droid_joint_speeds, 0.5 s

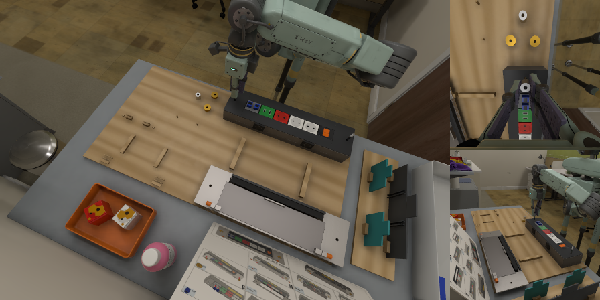R joints -58 107 53 135 51 102 11, 476 -74 113, 0 0 -100, -99 15 0, 15. Torso joints 600. Base. Camera 920 -17 624, -42 -7 -90, -24 97 4

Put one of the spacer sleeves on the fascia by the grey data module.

[0.00, -0.01, 0.00, 0.01, 0.00, -0.01, -0.01, 0.91, 0.000, 0.000, 0.000, 0.000]
